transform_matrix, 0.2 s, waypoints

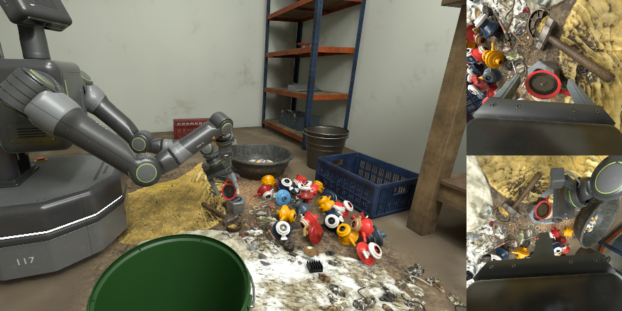R 666 -83 271, 26 44 -86, 16 86 49, 0. L 683 8 107, 35 -34 -87, -68 55 -49, 97. Camera 399 -1022 625, 28 91 -31, 96 -29 1
right matrix: -0.952 0.164 0.258 0.666 0.266 0.859 0.438 -0.083 -0.150 0.486 -0.861 0.271; gripper: 0.000
left matrix: -0.645 -0.680 0.349 0.683 -0.763 0.550 -0.340 0.008 0.039 -0.485 -0.874 0.107; gripper: 0.097

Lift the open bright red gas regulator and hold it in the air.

left matrix: -0.646 -0.677 0.354 0.690 -0.763 0.548 -0.343 0.003 0.038 -0.492 -0.870 0.093; gripper: 0.094
